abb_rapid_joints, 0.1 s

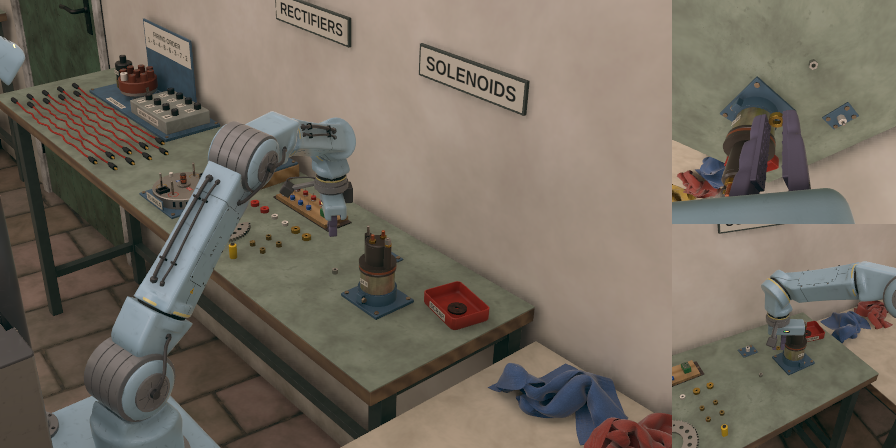R joints -10 39 15 76 -33 78 35, 619 193 143, 0 0 -100, 50 86 0, 13. Torso joints 487. Camera -399 -1164 1080, 53 70 -48, 79 -61 -1
MoveAbsJ [-10.2,38.9,15.4,76.2,-32.9,78.4,34.8], vmax, fine, tool0;
g_MoveTo 12.8;
Set_torso [486.6];

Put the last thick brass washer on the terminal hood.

MoveAbsJ [-6.1,38.9,18.3,70.9,-37.2,85.8,12.9], vmax, fine, tool0;
g_MoveTo 8.4;
